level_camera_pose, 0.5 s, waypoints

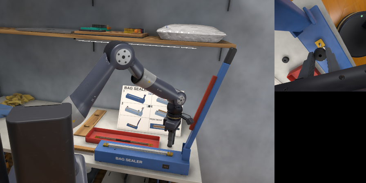R 189 534 869, 0 100 -1, -45 -1 -89, 26. Base. Camera 685, 1 32 95, 100 -5 0
R547634467500600499455499411026 B500500500

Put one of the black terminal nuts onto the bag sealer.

R547642467500600499455499411000
